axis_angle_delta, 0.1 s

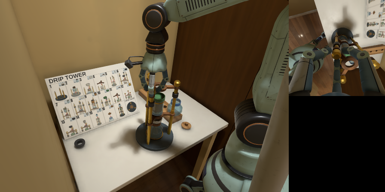R 308 80 317, 0 0 -100, 47 -88 0, 31, tips 0 -24 146, 20 11 147, -20 12 147. Base. Camera 15 539 659, 48 -67 -56, -80 -60 4

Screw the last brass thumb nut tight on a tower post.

position: 0.0 0.0 0.0; rotation: 0.00 0.00 1.00 28.0; thumb: 0.0 0.0 0.0; index: -0.1 0.0 0.0; middle: 0.1 -0.1 0.0
base: 0.0 0.0 0.0
